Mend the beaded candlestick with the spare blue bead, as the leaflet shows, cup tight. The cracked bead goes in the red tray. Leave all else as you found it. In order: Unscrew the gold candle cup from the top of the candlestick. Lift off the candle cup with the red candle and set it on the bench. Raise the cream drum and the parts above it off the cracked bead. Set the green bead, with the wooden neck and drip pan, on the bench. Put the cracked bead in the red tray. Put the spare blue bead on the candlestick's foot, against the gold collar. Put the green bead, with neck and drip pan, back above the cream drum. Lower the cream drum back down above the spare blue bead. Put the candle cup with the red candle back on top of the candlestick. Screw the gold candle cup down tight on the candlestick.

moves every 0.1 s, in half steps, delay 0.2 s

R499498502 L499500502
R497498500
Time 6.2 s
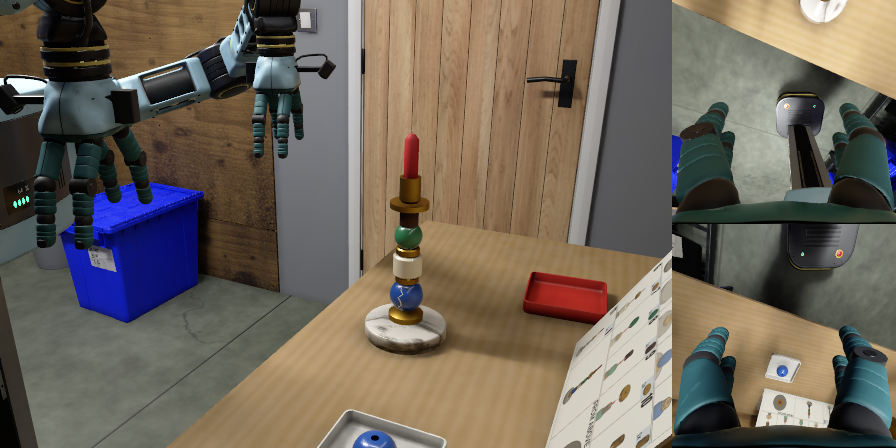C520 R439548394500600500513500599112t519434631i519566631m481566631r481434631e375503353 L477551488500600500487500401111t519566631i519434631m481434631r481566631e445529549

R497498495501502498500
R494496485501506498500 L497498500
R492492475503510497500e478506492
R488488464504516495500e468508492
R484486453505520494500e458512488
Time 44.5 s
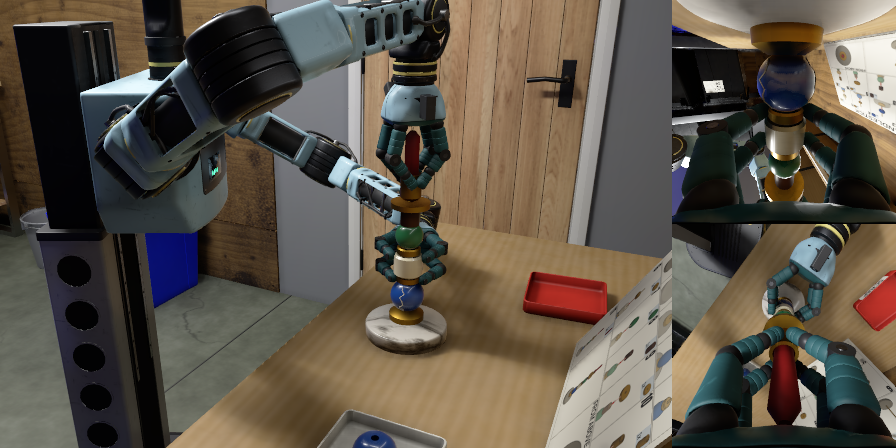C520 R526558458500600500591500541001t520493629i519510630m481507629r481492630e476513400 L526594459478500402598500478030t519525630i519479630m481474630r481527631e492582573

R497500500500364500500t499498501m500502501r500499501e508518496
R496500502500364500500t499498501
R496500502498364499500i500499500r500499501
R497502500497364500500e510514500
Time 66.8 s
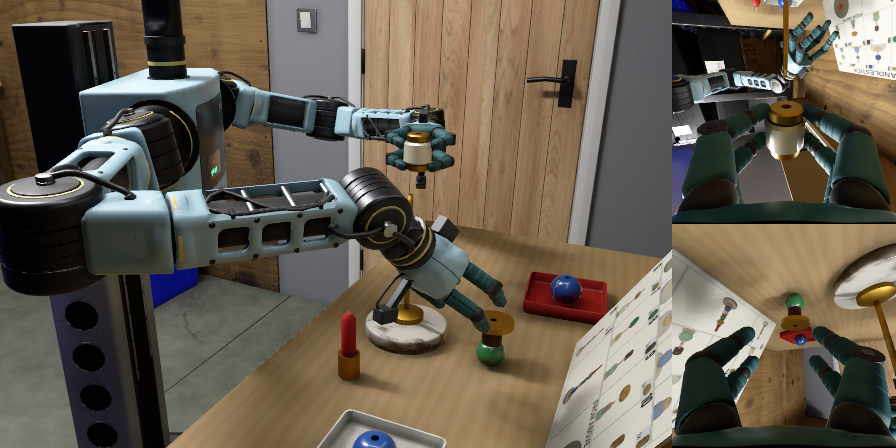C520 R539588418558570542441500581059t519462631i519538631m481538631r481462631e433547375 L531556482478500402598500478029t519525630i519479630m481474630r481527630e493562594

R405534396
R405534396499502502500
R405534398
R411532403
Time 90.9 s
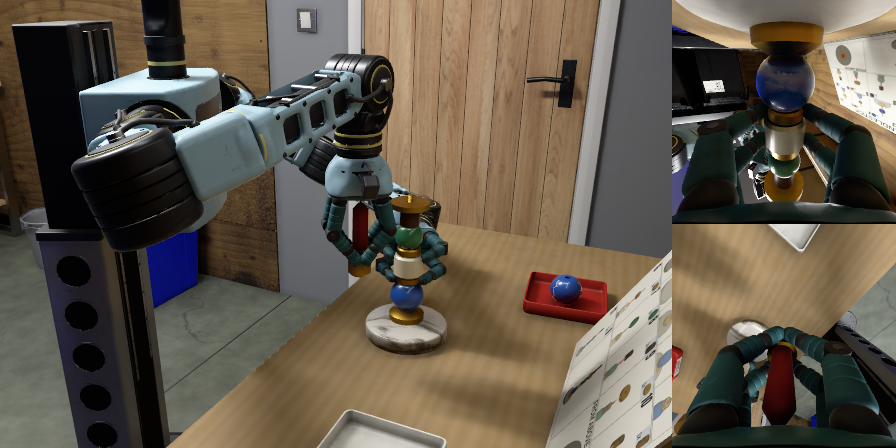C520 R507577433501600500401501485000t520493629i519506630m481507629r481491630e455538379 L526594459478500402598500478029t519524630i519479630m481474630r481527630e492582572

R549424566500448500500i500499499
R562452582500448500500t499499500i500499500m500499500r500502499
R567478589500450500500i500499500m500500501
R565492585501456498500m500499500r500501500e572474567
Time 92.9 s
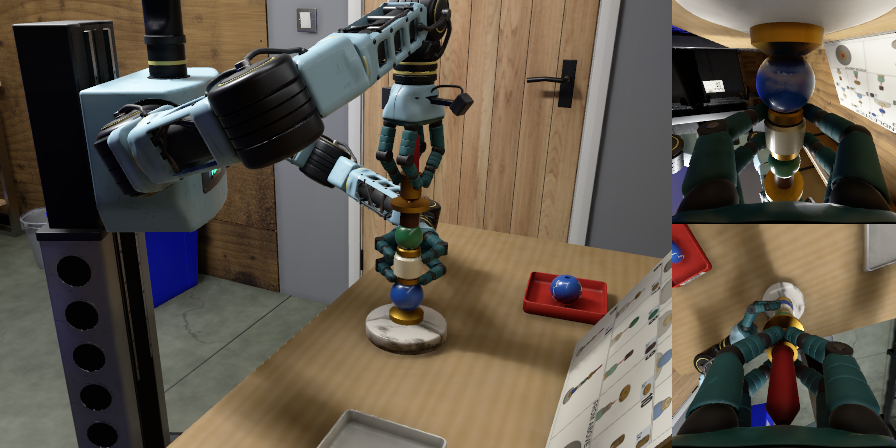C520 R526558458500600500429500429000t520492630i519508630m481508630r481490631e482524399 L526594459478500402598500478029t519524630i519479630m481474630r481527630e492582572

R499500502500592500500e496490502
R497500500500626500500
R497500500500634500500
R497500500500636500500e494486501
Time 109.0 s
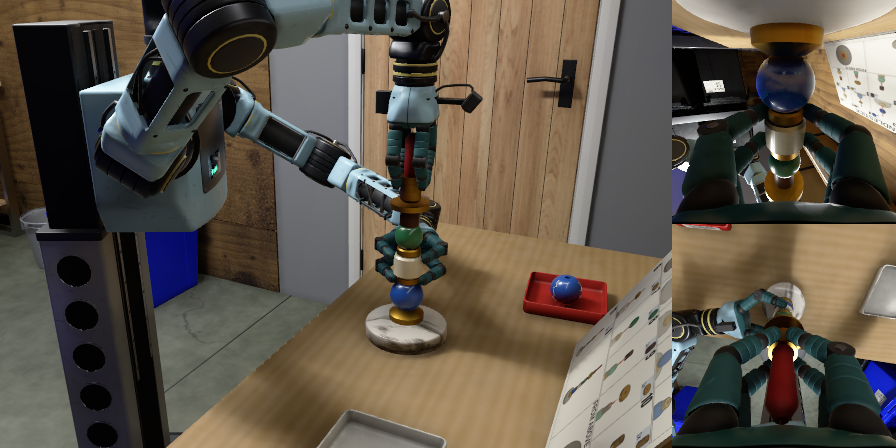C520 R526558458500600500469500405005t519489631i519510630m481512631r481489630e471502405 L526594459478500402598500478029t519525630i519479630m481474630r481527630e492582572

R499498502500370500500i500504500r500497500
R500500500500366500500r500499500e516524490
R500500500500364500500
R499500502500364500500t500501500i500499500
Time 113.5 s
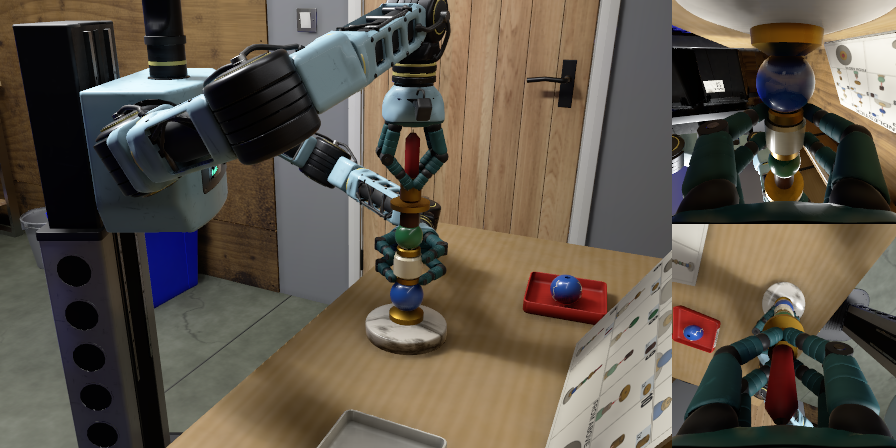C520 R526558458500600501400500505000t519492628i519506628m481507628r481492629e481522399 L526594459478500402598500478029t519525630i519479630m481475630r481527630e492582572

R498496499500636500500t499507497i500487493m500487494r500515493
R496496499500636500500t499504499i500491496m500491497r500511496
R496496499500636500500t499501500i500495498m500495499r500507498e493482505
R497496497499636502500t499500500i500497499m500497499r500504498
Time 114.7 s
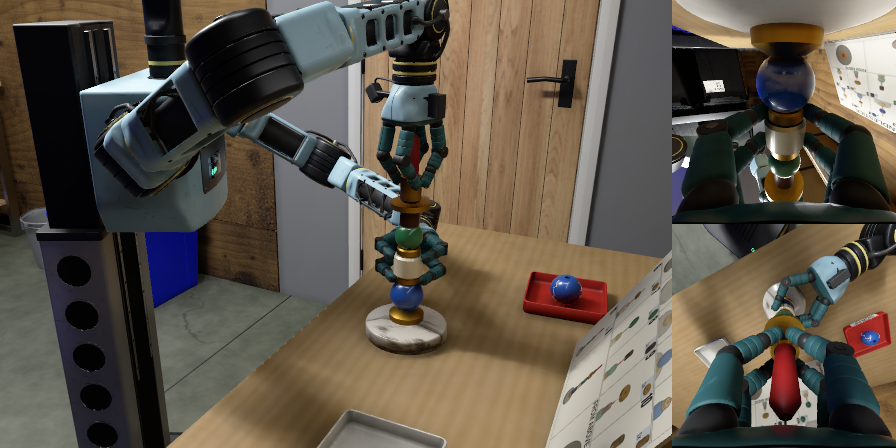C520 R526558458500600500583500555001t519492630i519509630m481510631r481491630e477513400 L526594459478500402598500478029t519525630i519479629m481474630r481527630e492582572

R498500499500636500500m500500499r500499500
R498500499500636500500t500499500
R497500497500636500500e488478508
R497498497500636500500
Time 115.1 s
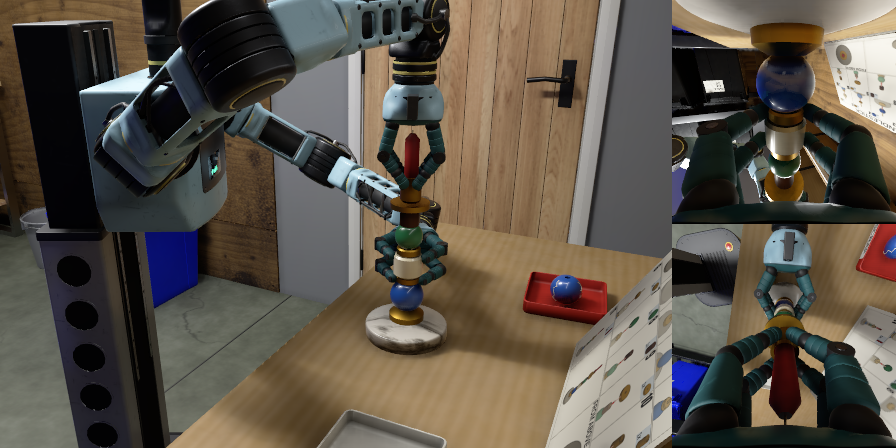C520 R526558458500600500597500476003t519490631i519510630m481510631r481491630e475510401 L526594459478500402598500478029t519525630i519479629m481475630r481527630e492582572

R497498497500636500500
R496498499500636500500e487476513
R496500499498636499500
R496498499498628499500
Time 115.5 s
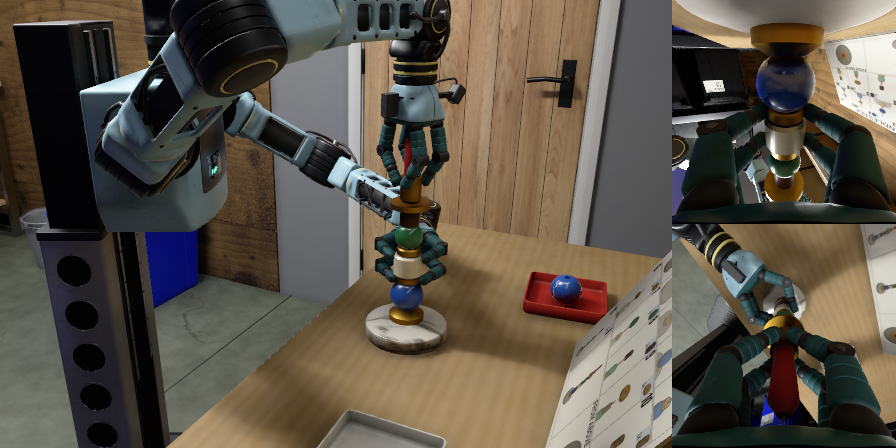C520 R526558458500600501547501412004t519490631i519510630m481510630r481490630e473506403 L526594459478499402598500478029t519525630i519479629m481475630r481527630e492582572

R496498499500590500500t499498500i500502500m500502500r500498500
R496500499500538500500t499495500i500506501m500505501r500495501e496490507
R497500500500468500500t499494500i500508501m500507501r500493501
R497500500498412499500t500494500
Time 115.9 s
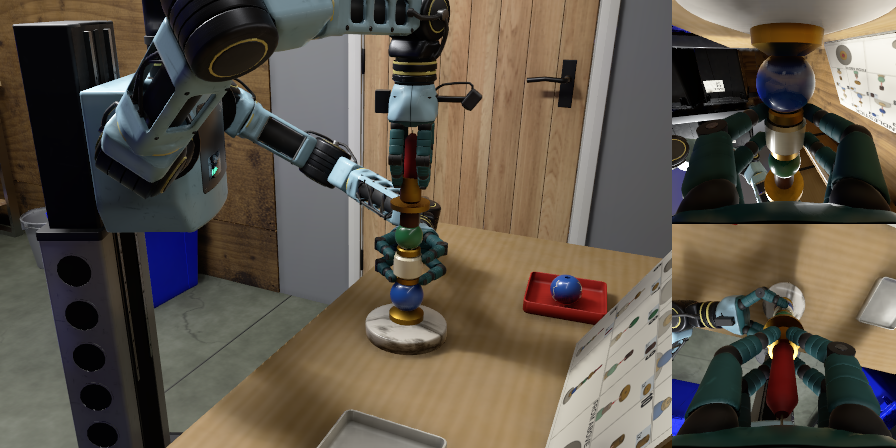C520 R526558458500600500479500402004t519489631i519510630m481510630r481489630e471502404 L526594459478500402598500478029t519525630i519479629m481475630r481527630e492582572

R499500502500378500500t500496500r500495500e515522491
R499500502500366500500t500498500m500502500r500498500
R499500502500364500500t500500501
R499498502500364500500t500501500e515524491
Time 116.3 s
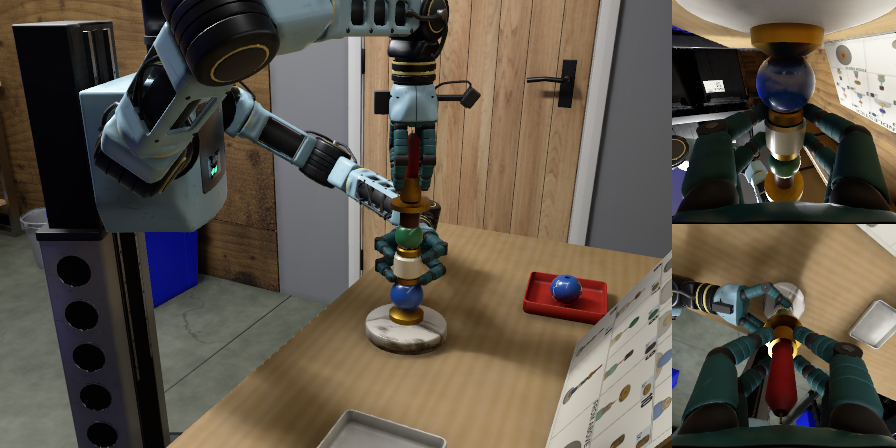C520 R526558457500600500511500401019t519482631i519517631m481517631r481483631e471504403 L526594459478500402598500478029t519525630i519479629m481475630r481527630e492582572

R498498499500364500500
R497498500500364500500
R497500500500364500500e512520495
R499500502500364500500
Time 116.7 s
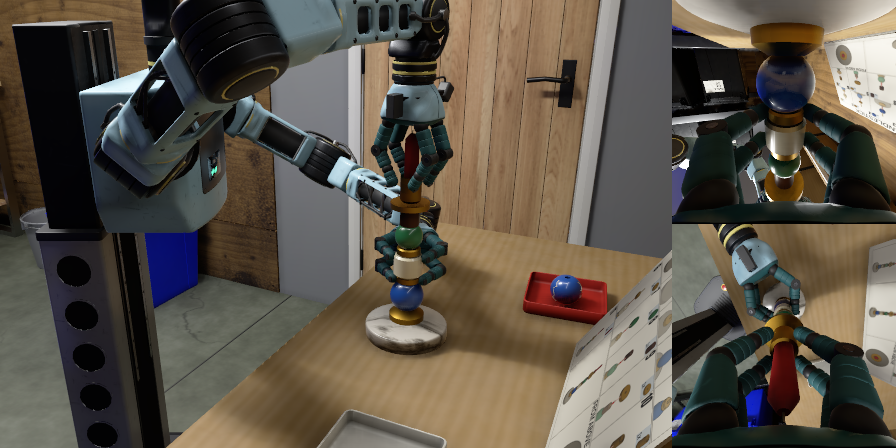C520 R526558458500600500581500442020t519482631i519518631m481518631r481482631e474508402 L526594459478500402598500478029t519525630i519479629m481475630r481527630e492582572

R499500502500364500500
R499500502500364500500e513518497
R499500502500366500500
R499500502500366500500
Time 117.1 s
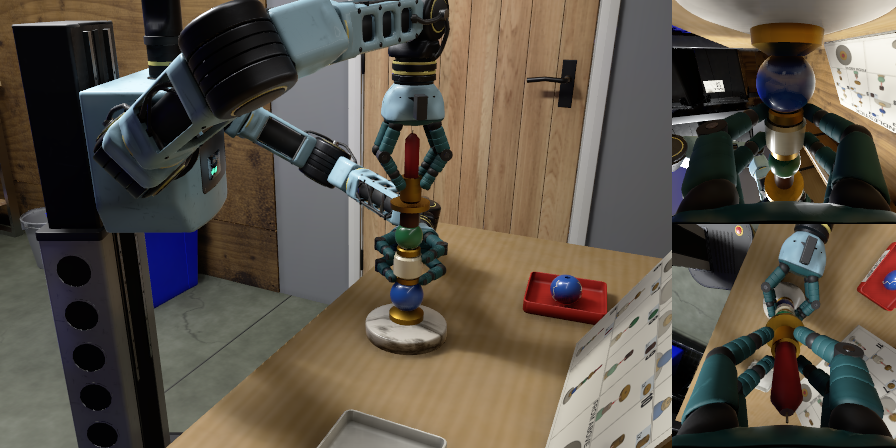C520 R526558458500600501598500522019t519482631i519518631m481518631r481482631e476512400 L526594459478500402598500478029t519525630i519479629m481475630r481527630e492582572

R499500502500364500500e510518498
R497500500498364499500
R497498500498364499500
R499498502500364500500e510514500
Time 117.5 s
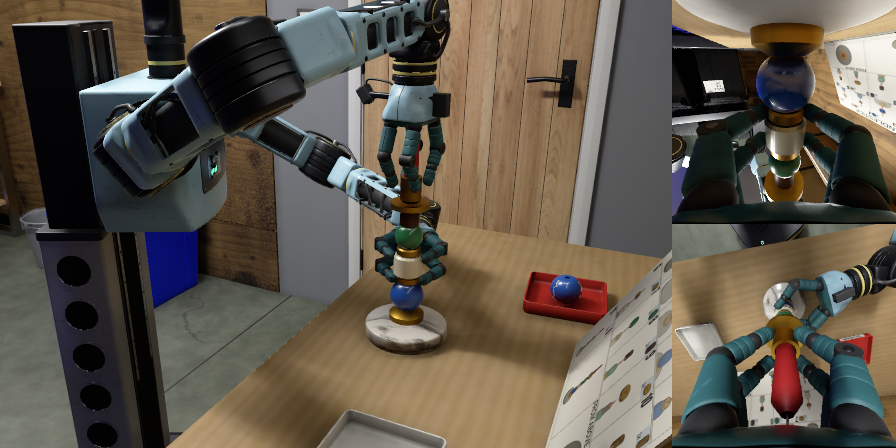C520 R526558458500600501550499587019t519482631i519518631m481518631r481482631e478516399 L526594459478500402598500478029t519525630i519479629m481475630r481527630e492582572

R499500502499364502500
R499500502500364500500
R499500502500364500500e507514501 Li500515495r500478494
R497500500500364500500
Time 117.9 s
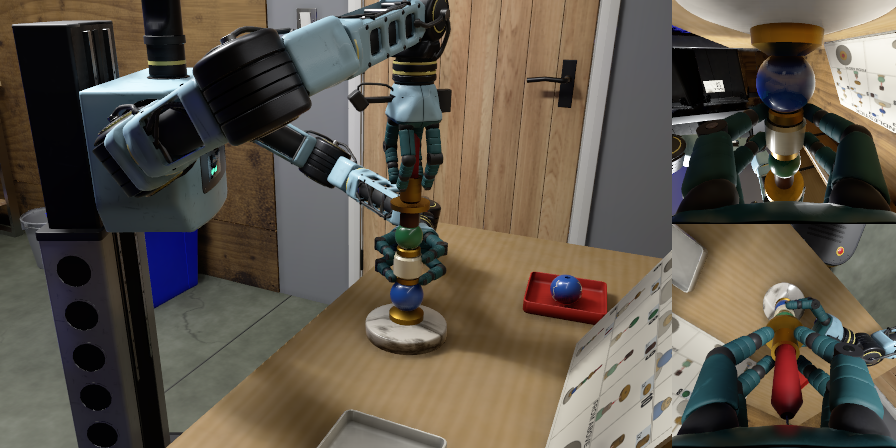C520 R526558457500600500469500595019t519482631i519518631m481518631r481482631e479518399 L526594459478500402598500478029t519525630i519479629m481475630r481527630e492582572

R499498502498364499500
R499498502498366499500e507512501
R499500502500366500500
R497500500500364500500t500505500i500494500m500495500r500505500
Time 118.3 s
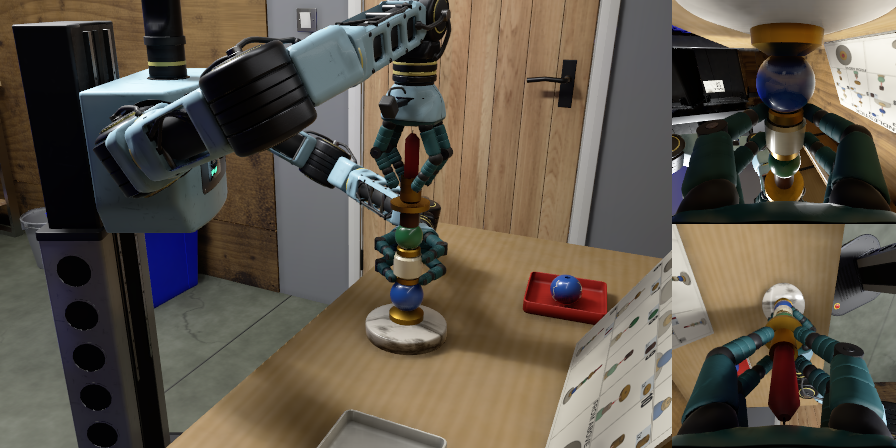C520 R526558457500600500409500540019t519482631i519518631m481518631r481482631e480521399 L526594459478500402598500478029t519525630i519479629m481475630r481527631e492582572

R497500500500364500500e507514501
R497500500500372500500t500505500i500494500m500495500r500505500
R499498502500410500500t500504500i500496500m500495500r500501500
Rt500504498i500493497m500494497r500508497
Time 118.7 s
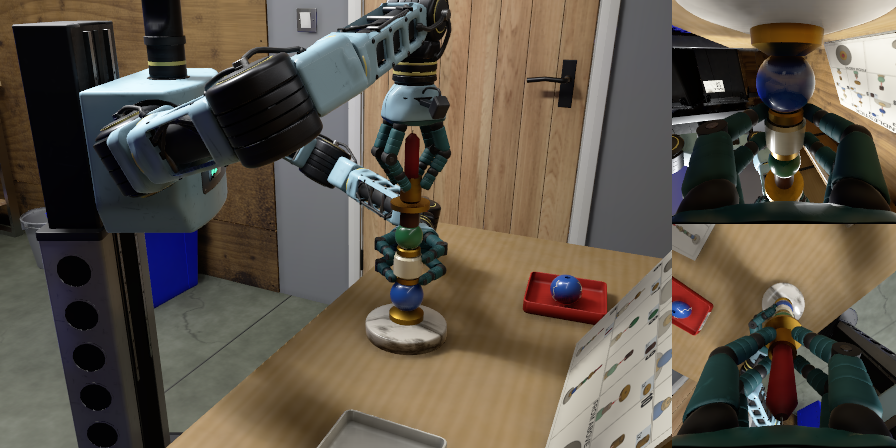C520 R526558457500600500409500459012t519486631i519514631m481515631r481485631e482524399 L526594459478500402598500478029t519525630i519479629m481475630r481527631e492582572

Rt500510495i500484492m500484493r500519492
Rt500510495i500483492m500484492r500520491
Ri500487494r500517493
R497498500501506498500
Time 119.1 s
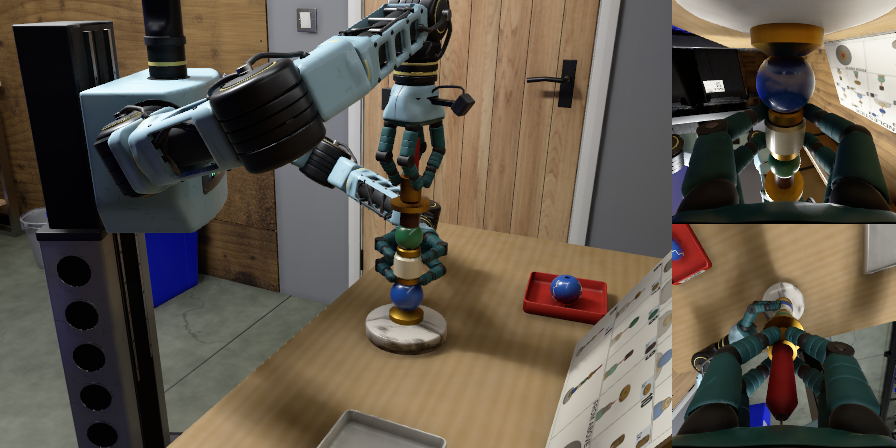C520 R526558457500600500431500427000t519490630i519507629m481510630r481488631e482525399 L526594459478500402598500478029t519525630i519479629m481475630r481527631e492582572

R497498500500540500500m500487494
R499498502500576500500e497486503
R499498502500604500500
R499496502498614499500t499507497i500487493m500486493r500516492
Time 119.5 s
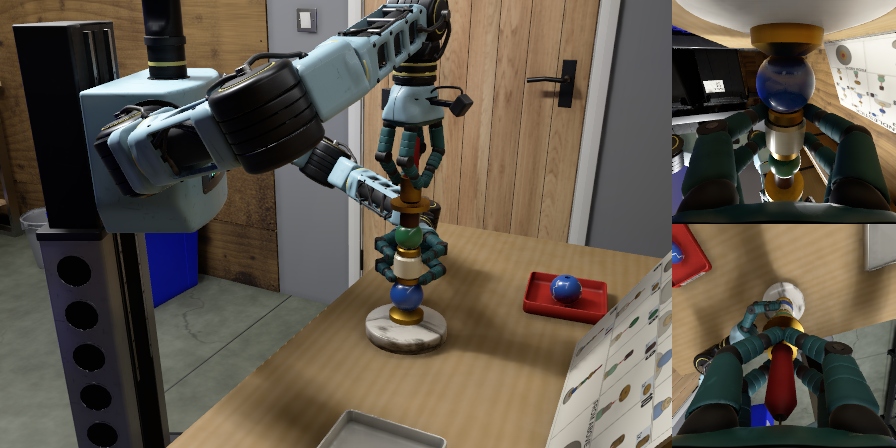C520 R526558457500600501426500432000t520493628i519505629m481508629r481490630e482525399 L526594459478500402598500478029t519525630i519479629m481475630r481527631e492582572

R497496500498616499500t499508497i500486492m500484492r500518491
R498498499500616500500t499509496i500484491m500483491r500519490e496488502
R498496499500616500500i500485492
R498496499500616500500t499507497i500486493m500485493r500517492
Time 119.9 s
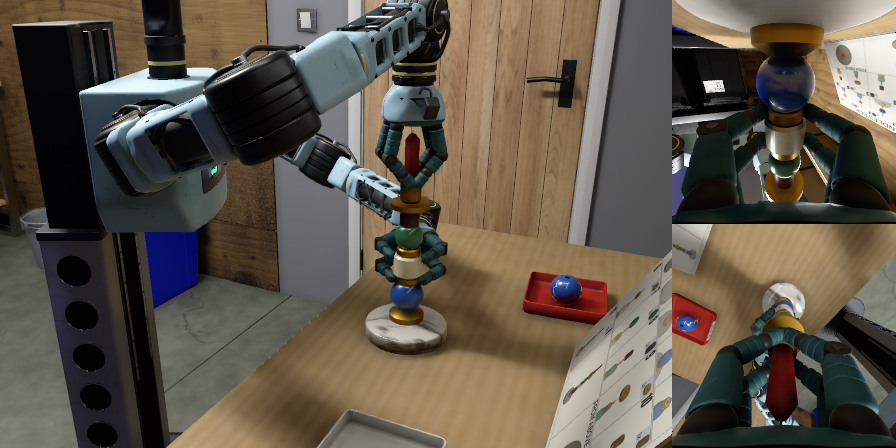C520 R526558458500600500401500483000t520494628i519505629m481507629r481491630e481523399 L526594459478500402598500478029t519525630i519479629m481475630r481527631e492582572

R498496499500616500500t499505498i500488494m500487494r500514493e495484503
R498496499500616500500t499504499i500490495m500489495r500513494
R497498497500616500500t499503499i500492496m500490496r500511495
R497498497500614500500t499502499i500494497m500492497r500509496e495484503
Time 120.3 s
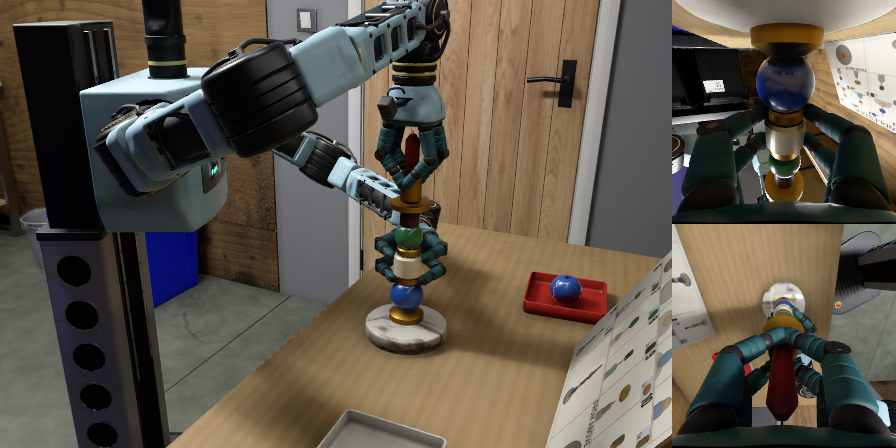C520 R526558458500600500419500559000t520495628i519505629m481507629r481492630e480521399 L526594459478500402598500478029t519525630i519479629m481475630r481527631e492582572

R497498497500602500500t499500500i500496498m500495498r500507497
R497498497500588500500t499499501i500498500m500496499r500505499
R497498497500580500500t499499501i500499500m500497499r500503499
R497498497500576500500t499498501i500499500m500498499
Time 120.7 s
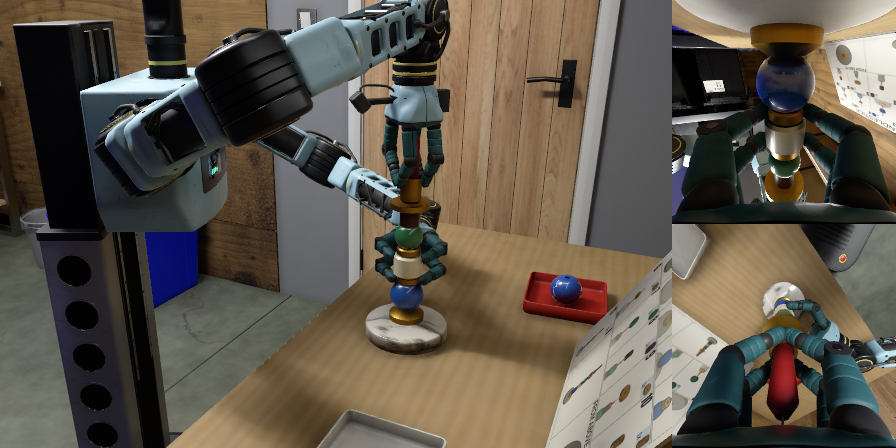C520 R526558458500600500468500595000t520495629i519506629m481508630r481492630e479518399 L526594459478500402598500478029t519525630i519479629m481475630r481527631e492582572

R497498497500576500500i500500499m500498499r500502499e496488505
R496498499500576500500i500501500r500501499
R496498499500576500500t499498501m500498500
R496498499500574500500t499498501
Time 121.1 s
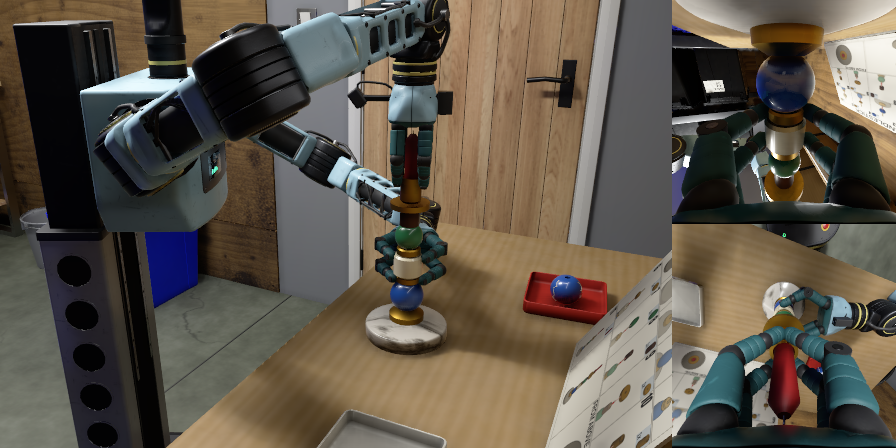C520 R526558458501600500523500597000t520494630i519507630m481510631r481492631e478517399 L526594459478500402598500478029t519525630i519479629m481475630r481527631e492582572

R496498499500574500500m500498500e496488505
R497498500500576500500i500501500r500499500
R497498500500576500500
R498500499500576500500m500498499
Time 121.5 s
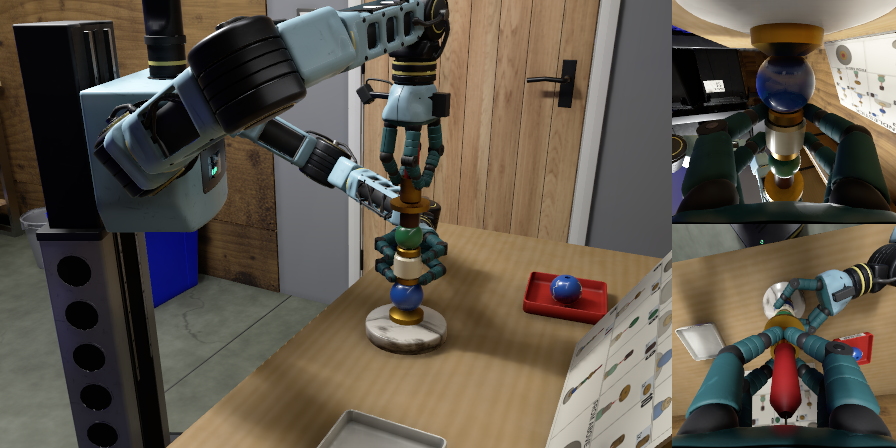C520 R526558458501600500564500577000t519492630i519508630m481511631r481492630e477515400 L526594459478500402598500478029t519525630i519479629m481475630r481527631e492582572

R498500499500576500500t500499500e496488505
R498500499500576500500
R498498499500576500500
R497498497500574500500t499500500i500499500m500497499r500501500 Lr500477493
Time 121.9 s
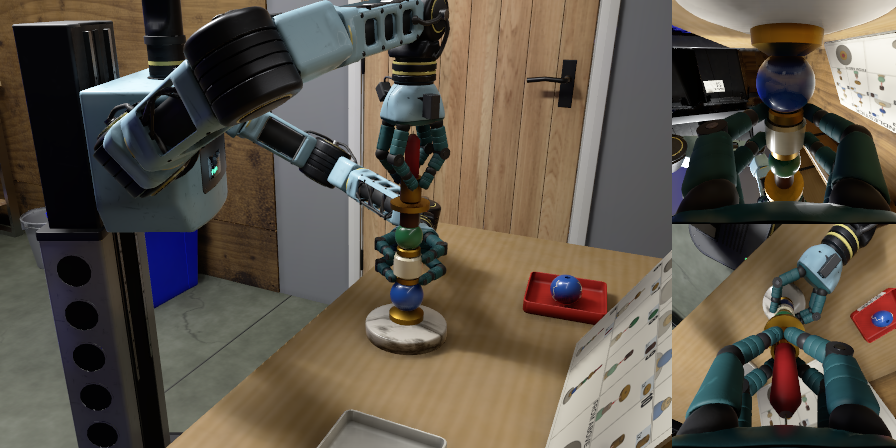C520 R526558458500600500592500540000t519492630i519508630m481511631r481491630e476513400 L526594459478500402598500478029t519525630i519479629m481475630r481527631e492582572

R497498497500576500500t499502499i500498499m500494498r500504499e493488505
R497500497500576500500i500497499
R497498497500576500500
R497498497500576500500
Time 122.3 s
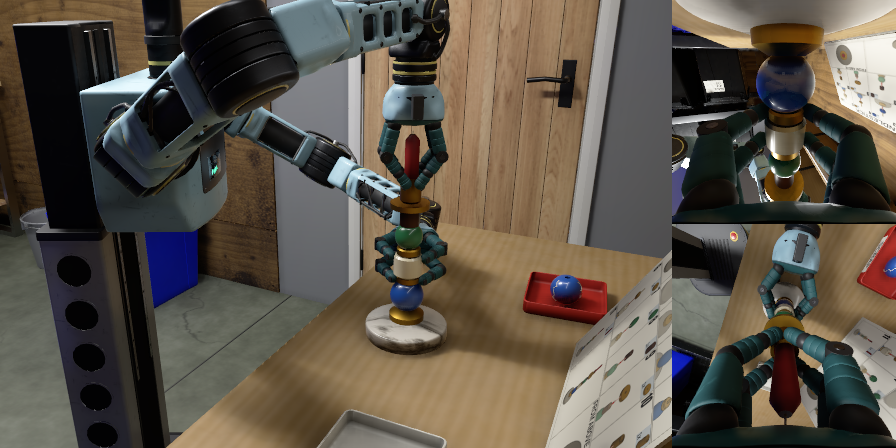C520 R526558458500600500600500495000t519491630i519507630m481511631r481491630e475511401 L526594459478500402598500478029t519525630i519479629m481475630r481527631e492582572

R497498497500576500500i500498500e493486505
R497498497500576500500t500501500i500499500m500495499r500502499
R496498499500576500500
R496498499500576500500m500496499
